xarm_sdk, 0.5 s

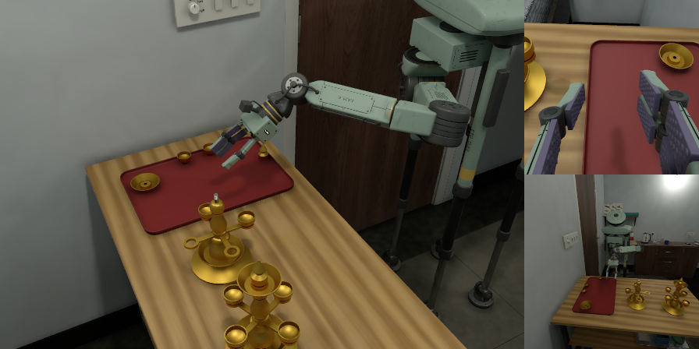R 862 114 152, 81 7 -58, 12 -99 5, 53. Base. Camera 1104 1181 915, -24 -76 -60, -95 32 -2
arm.set_servo_cartesian([862.4, 113.6, 152.4, 175.1, -54.4, 10.7])
arm.set_gripper_position(373)
base.move(0.0, 0.0, 0.0)

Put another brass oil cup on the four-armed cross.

arm.set_servo_cartesian([827.3, -5.6, 126.8, 174.9, -54.7, 4.7])
base.move(0.2, -0.1, 0.0)
